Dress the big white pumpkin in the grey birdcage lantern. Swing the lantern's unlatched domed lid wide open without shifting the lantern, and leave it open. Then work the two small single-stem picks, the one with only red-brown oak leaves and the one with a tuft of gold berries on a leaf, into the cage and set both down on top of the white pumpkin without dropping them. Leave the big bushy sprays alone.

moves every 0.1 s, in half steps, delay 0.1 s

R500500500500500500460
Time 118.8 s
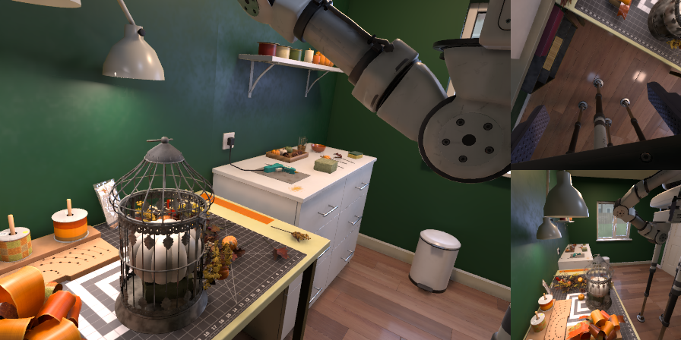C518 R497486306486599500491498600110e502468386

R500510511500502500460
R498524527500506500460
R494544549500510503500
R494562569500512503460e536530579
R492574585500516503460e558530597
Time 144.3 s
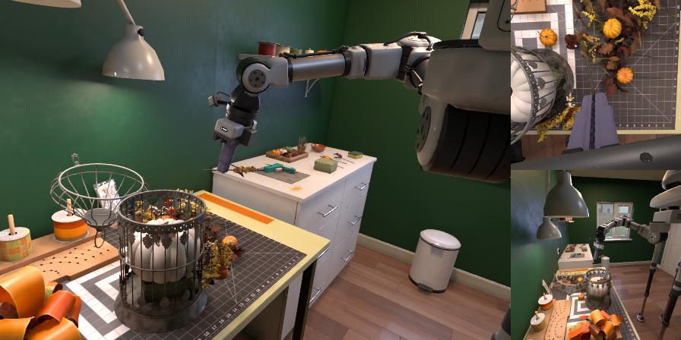C518 R481556423477597511539499592002e579486434

R410494404497490494500
R419502411496490496500e386502492
R430508423496490496500e403502487
R456520451
R479530478
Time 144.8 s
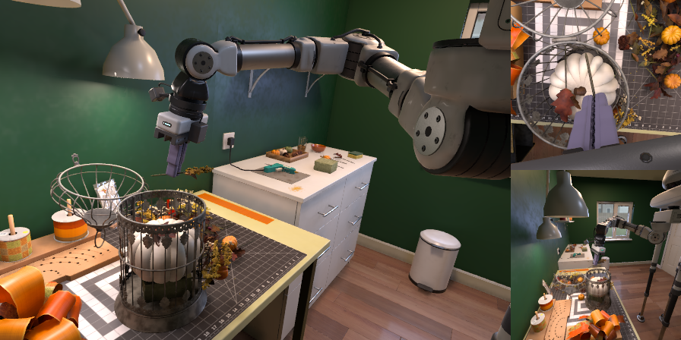C518 R460556399482598506531500595002e551488433

R496522496
hold
R500500500
hold
R500504500500498500500
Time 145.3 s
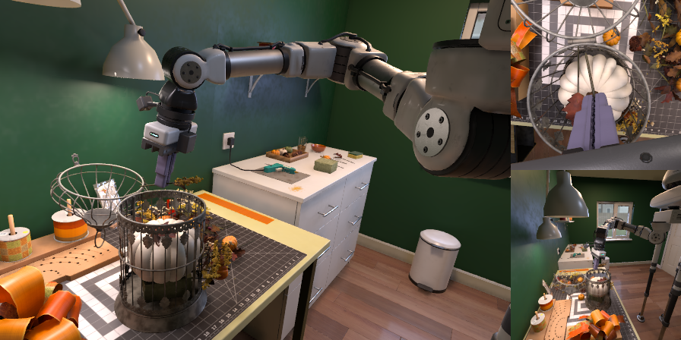C518 R459560398482598506531500595002e550490433

R497522500500496500500
R497540500500494500500
R496552501e489522502
R496556501500498500500
R494552505501498504500
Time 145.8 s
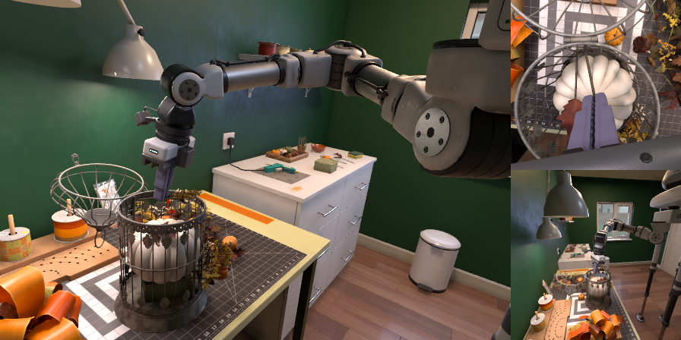C518 R457570398482598505528500596002e548495434

R494548508504498510500
R494540514505500517500
R492530515506500524500
R490520512505500523500e522514506
R487514507505500517500
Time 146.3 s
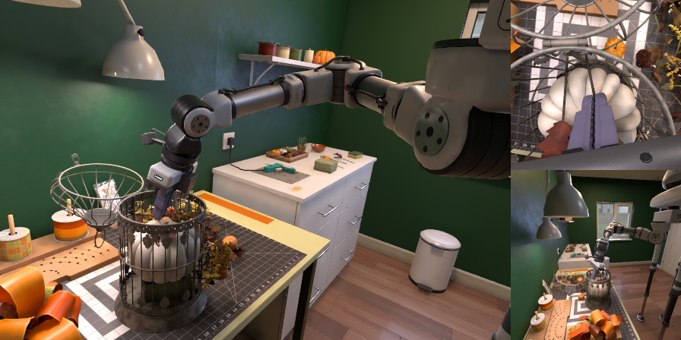C518 R455580401467594509527500596002e553502436

R491506503504500510500
R497502500
hold
hold
R500500500500500500514
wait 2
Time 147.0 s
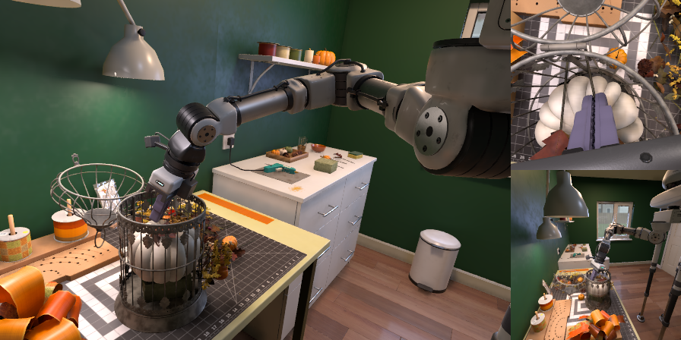C518 R454580402462592511527500596002e553502437

hold
hold
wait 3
R501496504
R501490507
R500478506
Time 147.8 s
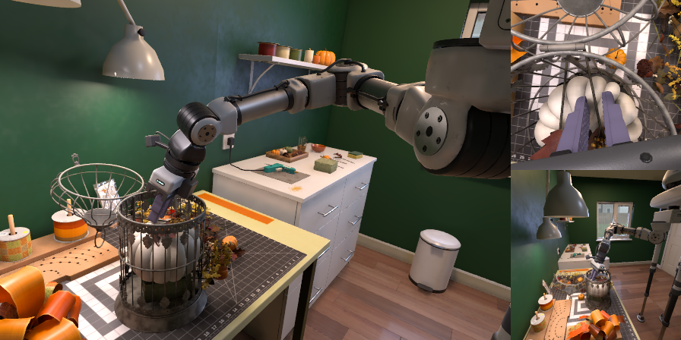C518 R454579402462592511527500596016e554502437

R500466503
R500446497
R499426496
R497414497e509452492
R497416497e507452490
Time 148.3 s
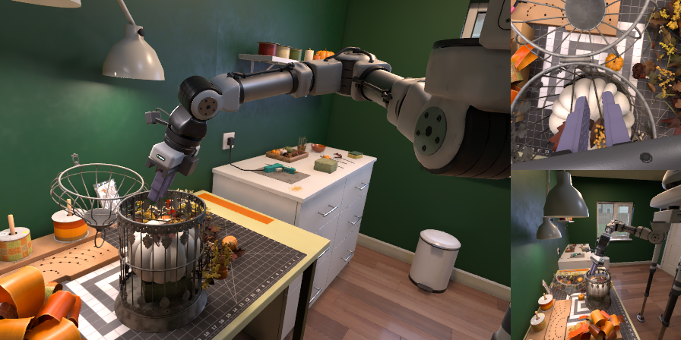C518 R454563402462592511527500596016e556493435

R497432497e506464492
R499454499e502478493
R500478500
hold
R500500500
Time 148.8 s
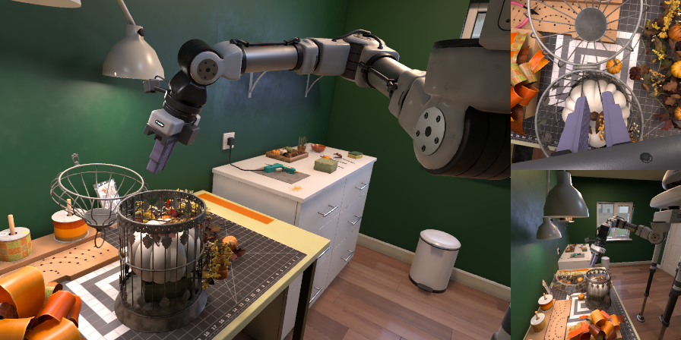C518 R454553402462592511527500596016e557488434

hold
R501498499500500500540
R513482493500500500540
R526464487500500500540
R539450480500500500540
R543444479500500500540e534500504
R537450481499500499540e528510507
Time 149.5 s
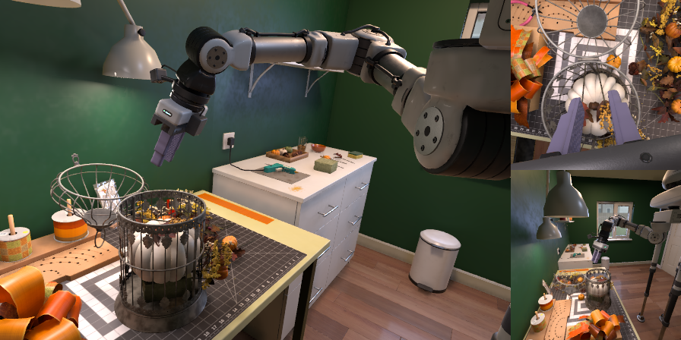C518 R460544398462592511527500596043e563485434

R527464488499500499540
R516482493500500500540
R504494499500500500531
hold
hold
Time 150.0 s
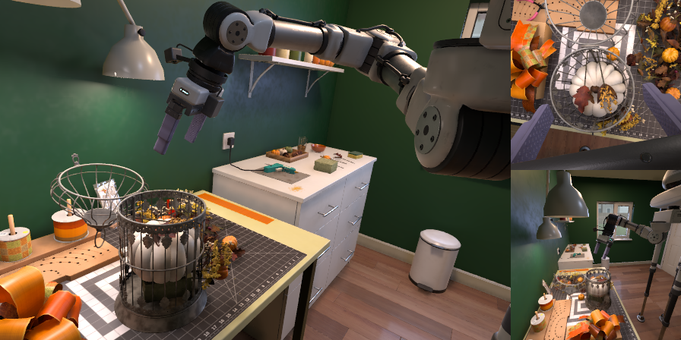C518 R465538396462592511527500596110e566485434

hold
hold
hold
hold
hold
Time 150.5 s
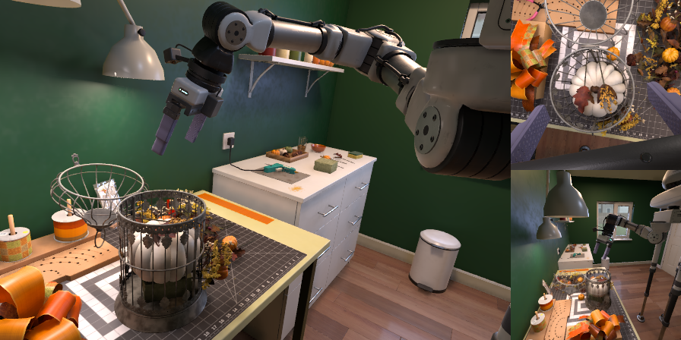C518 R465538396462592511527500596110e566485434

hold
hold
hold
hold
hold
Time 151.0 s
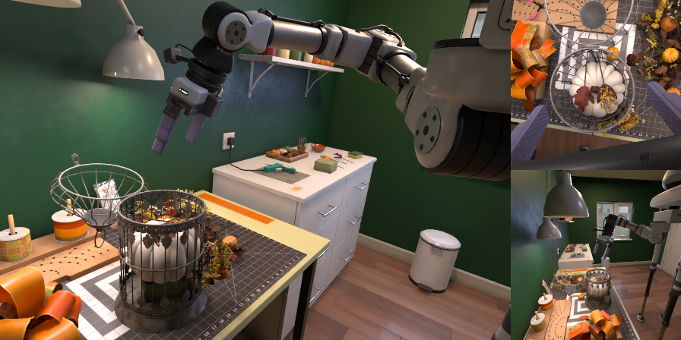C518 R465538396462592511527500596110e566485434

done
